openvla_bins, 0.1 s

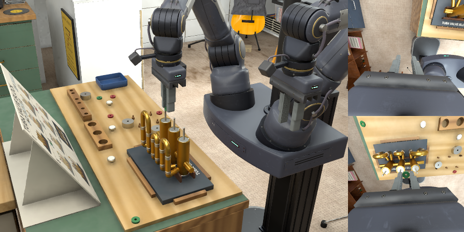R -15 -29 1121, -1 87 49, -44 -44 78, 19. L 256 11 936, 0 88 48, -44 -44 79, 30. Base. Camera 1583, 1 -88 -48

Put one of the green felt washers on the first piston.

136 135 118 128 128 128 36 128 128 128 128 128 128 69 128 128 128
